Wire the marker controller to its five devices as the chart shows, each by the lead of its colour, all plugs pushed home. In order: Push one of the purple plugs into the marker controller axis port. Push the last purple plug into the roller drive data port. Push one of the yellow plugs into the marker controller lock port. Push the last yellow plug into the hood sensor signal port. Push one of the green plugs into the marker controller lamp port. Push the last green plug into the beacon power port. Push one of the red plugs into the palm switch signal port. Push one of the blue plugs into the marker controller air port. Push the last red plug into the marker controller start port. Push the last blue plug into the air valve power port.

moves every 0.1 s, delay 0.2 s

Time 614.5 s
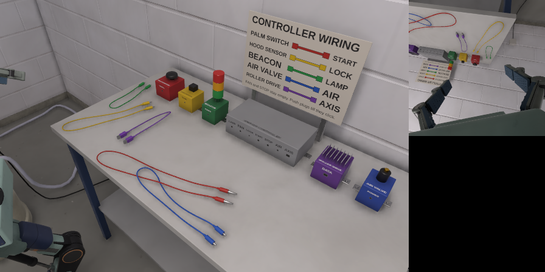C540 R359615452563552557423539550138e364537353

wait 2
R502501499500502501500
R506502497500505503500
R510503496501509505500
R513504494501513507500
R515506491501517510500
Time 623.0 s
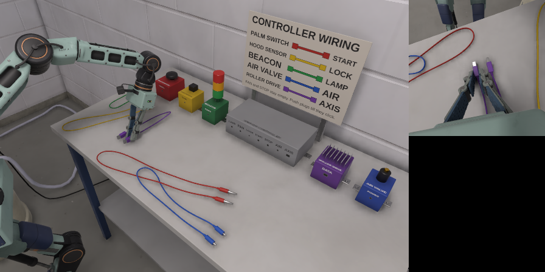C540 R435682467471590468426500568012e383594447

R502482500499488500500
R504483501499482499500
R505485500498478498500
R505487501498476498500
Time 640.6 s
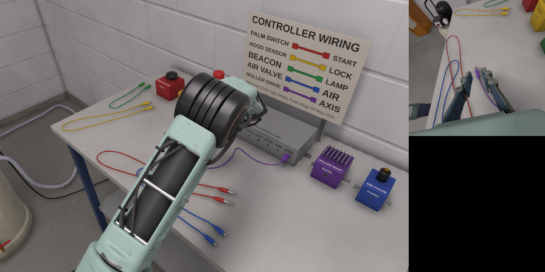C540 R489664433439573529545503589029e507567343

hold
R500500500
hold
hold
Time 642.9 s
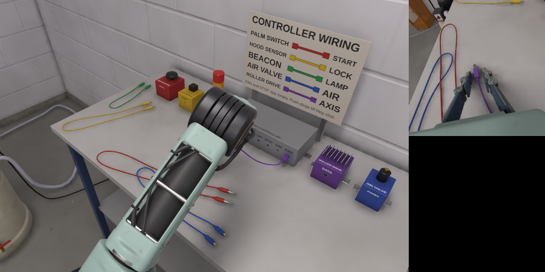C540 R485682434438573528541500591029e511576349

hold
hold
hold
hold
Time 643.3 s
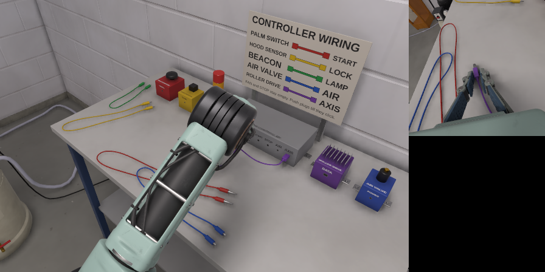C540 R486682434437573528541500591013e511576349

hold
R500494500
R503487499499502501500
R511480496495507502500
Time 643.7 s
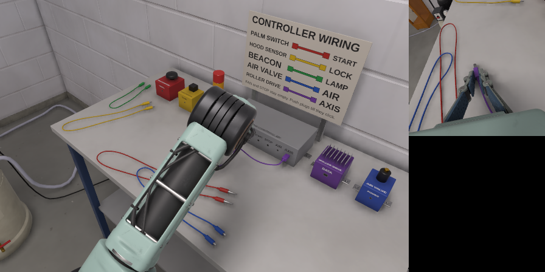C540 R486681434438573528541500591012e511576349

R520474493491511505500
R529474489489516507500
R536478486487519509500
R538484483487520511500e506496489
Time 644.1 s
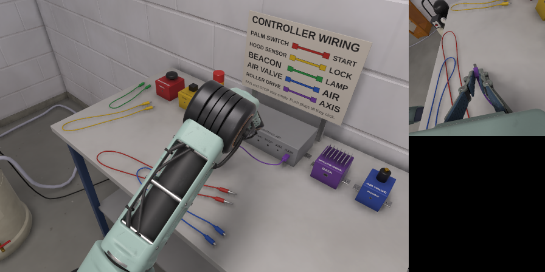C540 R494671431438573530556513582012e510570344

R539487483487521512500
R539490483488521513500
R540492482489521514500
R540494481490521515500
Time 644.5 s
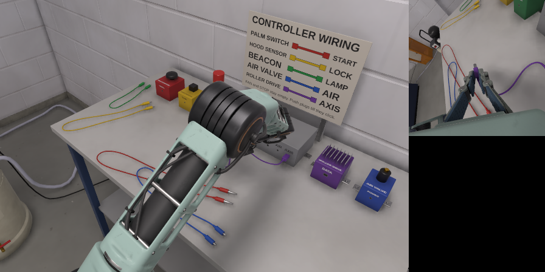C540 R511665424436568536573538556012e514569339

R540495481492520515500
R539496481493520515500
R539498481494521515500
R540499480496521516500
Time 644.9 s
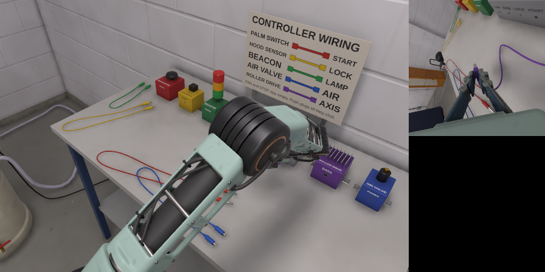C540 R529662416435559548575562525012e522572332

R541499479497521517500
R540500480498521517500
R541501479499522517500
R542502479501522517500e516513479
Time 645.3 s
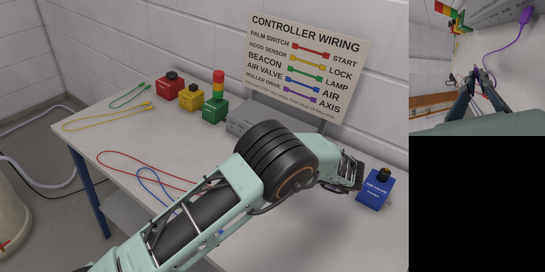C540 R547662407440547565560580499012e531577323

R543503479502521516500
R545503480503521516500
R547504479505521516500
R550505479506521515500
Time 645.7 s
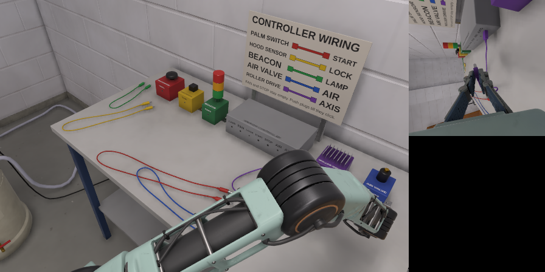C540 R566663398454531583535592485012e538584313

R554506481507521514500
R555506485507519512500
R553506490506517511500
R541505494504513507500
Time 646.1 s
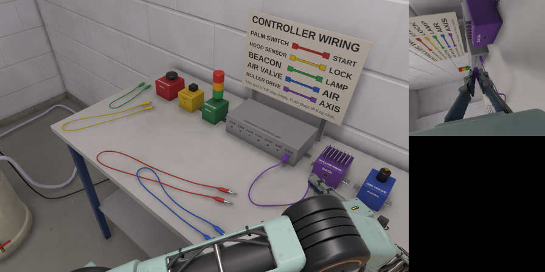C540 R590665390476515596510599487012e545595303

R524503499503507503500
R513501501502504502500
R508501501
R504500501500501500500
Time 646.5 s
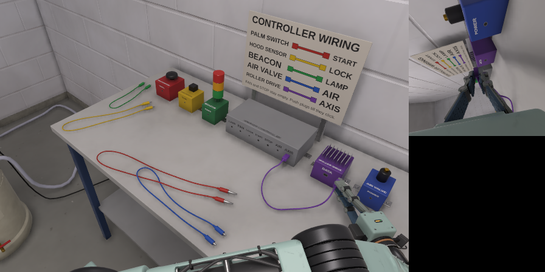C540 R603667389488508599500600492012e548604300

hold
hold
hold
hold
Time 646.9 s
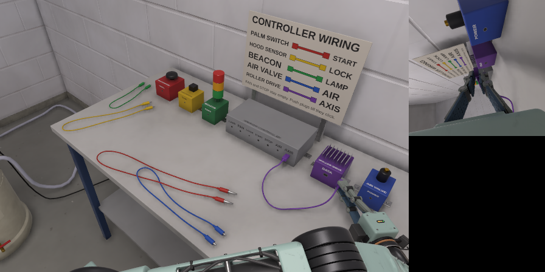C540 R604667389489508599500600492012e548604301

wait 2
R493509509
R486518518
R484521521500501500500
R486517517
R490511512
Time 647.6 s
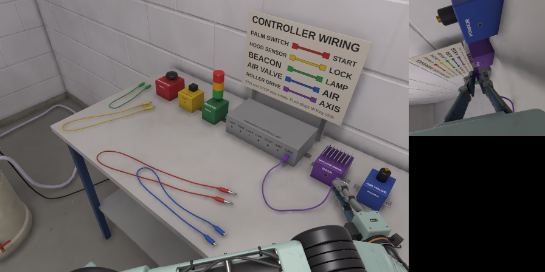C540 R600672394489508599500600492012e548606303

R494508508e500503508
R499504507
R502502509
R503502508
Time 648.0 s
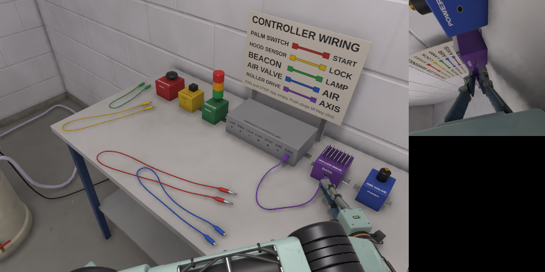C540 R596677399489508599500600492012e548608306

R504501507
R505500507
R505500506
R505500506
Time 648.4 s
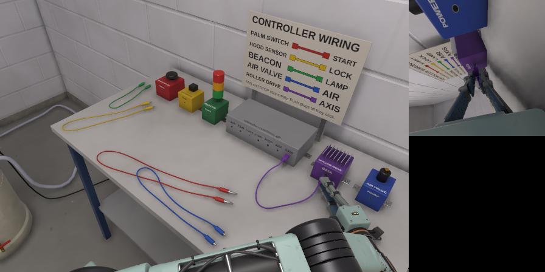C540 R597677402489508599500600492012e548610308

R504500503
hold
hold
R506500504
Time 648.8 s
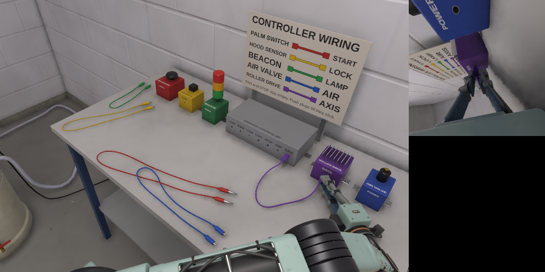C540 R598677403488508599500600492012e548611309

R508500507
R510500510
R511500511
R510500510
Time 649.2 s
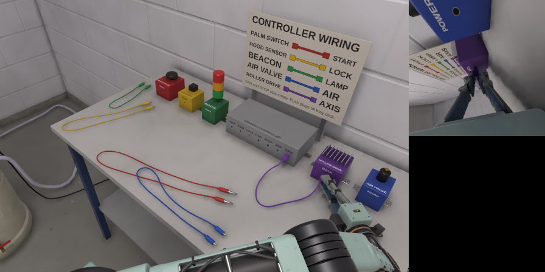C540 R599677404487508599500600492012e548613310

hold
hold
R507499506
R503499502
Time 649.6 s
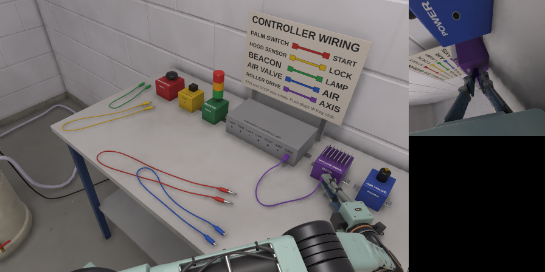C540 R600677405487508599500600492012e549614310

R499499497
R499499497
R499499497
hold
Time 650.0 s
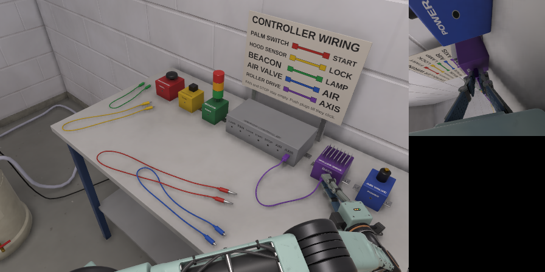C540 R599677405489508599500600492012e548612309

hold
R499499497500500500517
hold
hold
hold
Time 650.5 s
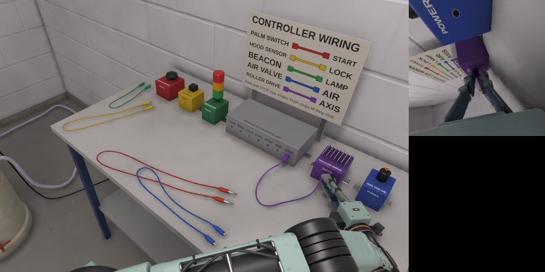C540 R599677405489508599500600492015e548611309

hold
hold
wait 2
R503500495
R506498490
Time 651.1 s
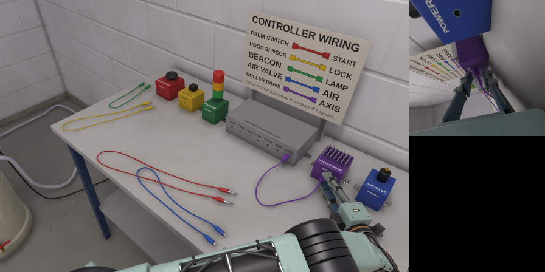C540 R599677404489508599500600492029e548611309

R509493486
R509485486
R504474490500499500500
R496467497500498500500
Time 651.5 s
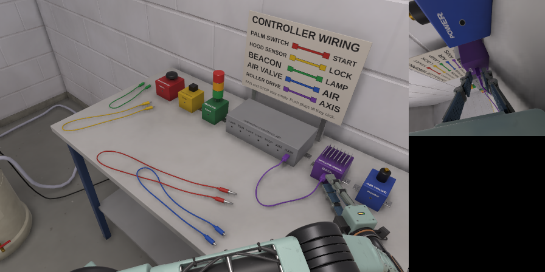C540 R602675400489508599500600492029e549610306

R480466504498496498500
R465473510496493497500
R453481518494492494500e482458514
R448490524491492492500
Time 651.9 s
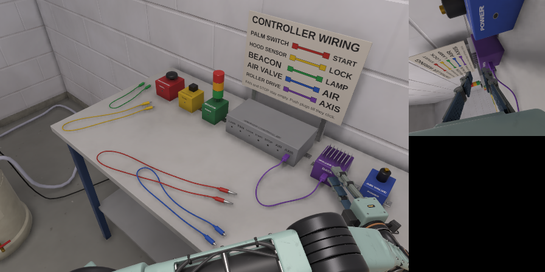C540 R597662399486511598502599489029e545595306

R445495529487493489500
R447499531485495486500
R449501532483498484500
R452503531481501482500
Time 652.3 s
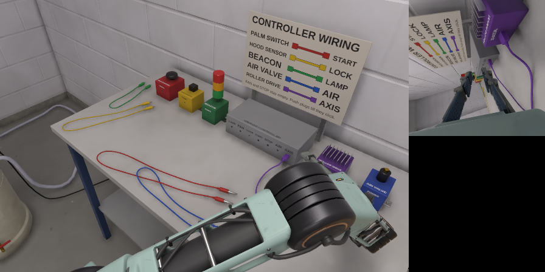C540 R574657410479528594517595475029e532575314

R456503529481503482500
R461504527482504482500
R462504526482506481500
R464504524482506482500
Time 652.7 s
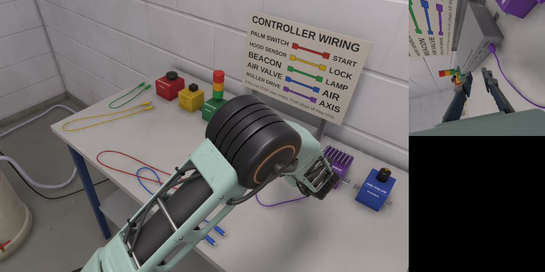C540 R554659423492555583540578452029e511557323

R473503518486505486500
R485503512492504490500
R488503509494503492500
R486503509493502493500
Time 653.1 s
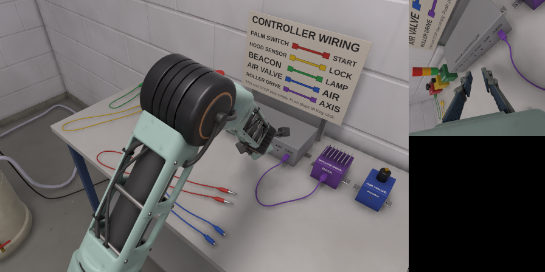C540 R540660432514571569551554433029e497551329

R486503510493503493500
R487503510494503493500
R488502510495502493500
R489502509495502493500e451507527
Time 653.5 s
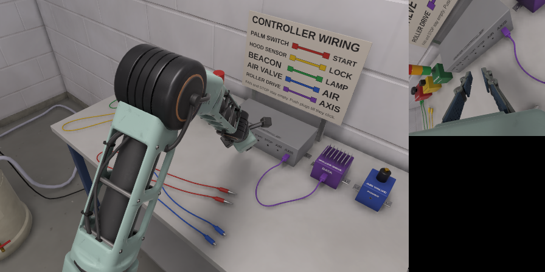C540 R534662436525575561554542427029e482551338

R488502509494503493500e447511528
R487502510495503492500e446515526
R487502510495503492500e444520524
R483503513494503490500e434531526
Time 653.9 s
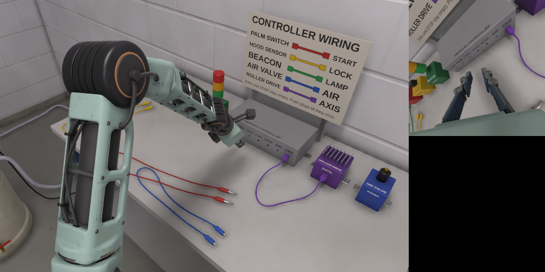C540 R529663440534577554555530422029e461555349

R477504517492503488500e422546527
R472504520492504486500e423556523
R476503518493504487500
R481503514495503490500
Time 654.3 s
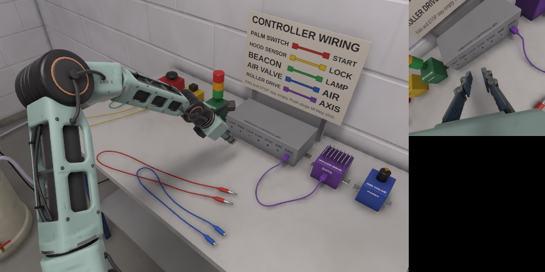C540 R521665446548576545555514418029e431572359

R487503509497502494500
R491502505499501496500
R496501502
hold
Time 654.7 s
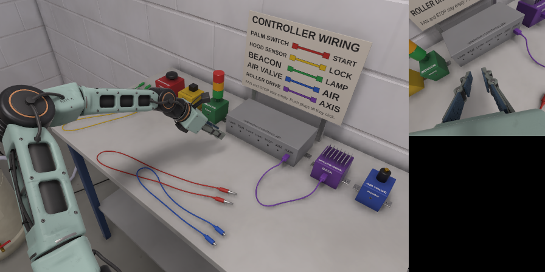C540 R513666451559571538553501415029e417587361

hold
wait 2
B500501500
B500504500
B500508500
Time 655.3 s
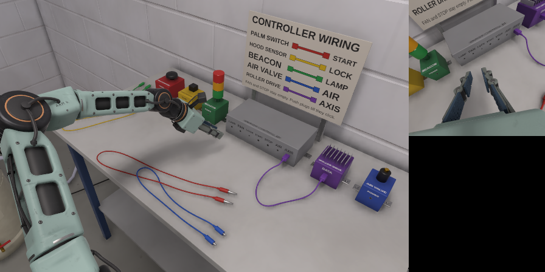C540 R512666451560571538553501415029e417587361

B500511500
B500514500
B500517500
B500520500
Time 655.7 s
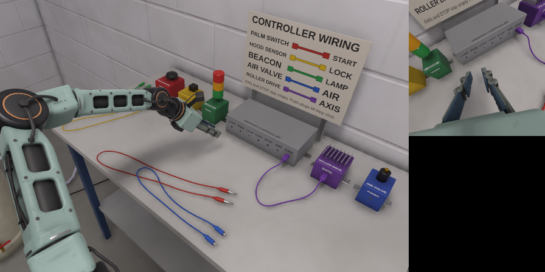C540 R509666454560571538553501415029e414587364

B500523500
B500526499
B499528499
B499531500
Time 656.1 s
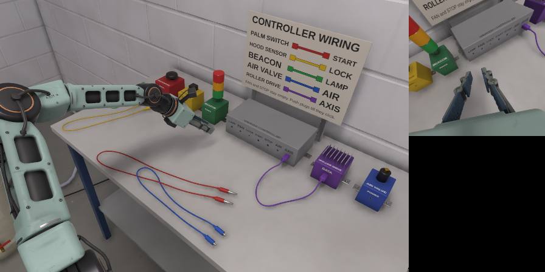C540 R503666460560571538553501415029e406587371

B500533500
B500534500
B500535500
B500537500
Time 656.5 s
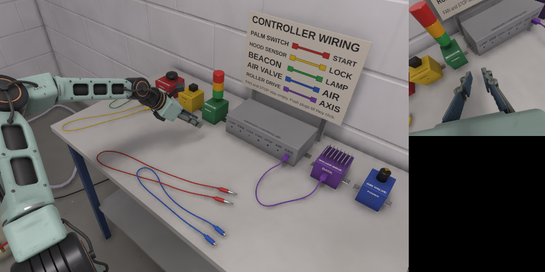C540 R492666468560571538553501415029e395587380

B500538499
B499538499
B499538500
B500539500
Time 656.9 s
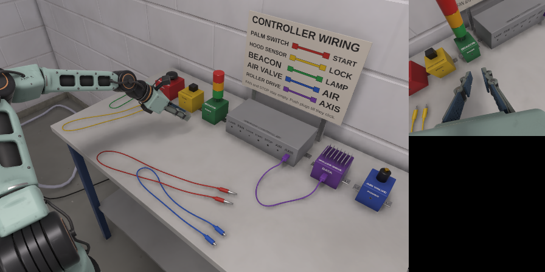C540 R480666479560571537552501415029e383587391

B500538500
B500538499
B500537499
B500536500
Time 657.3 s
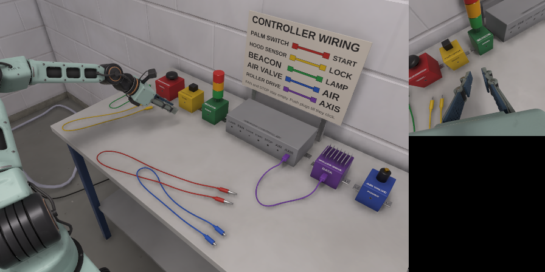C540 R467666490560571537552501415029e370587402

B499534500
B499533500
B500531499
B500528500
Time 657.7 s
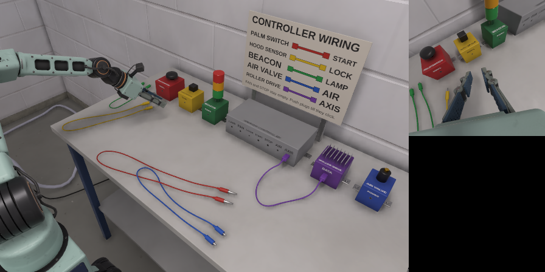C540 R456666500560571537552501415029e358587412

B500526500
B500524500
B500521500
B500518500
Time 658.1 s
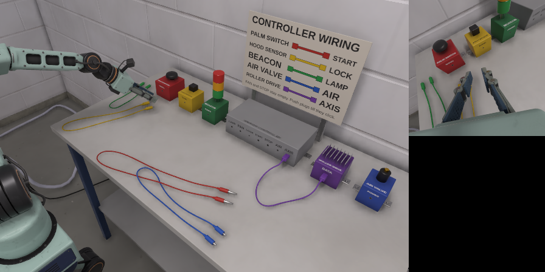C540 R446666508560571537552501415029e350587420

B500515499
B500511499
B500508500
B500505501
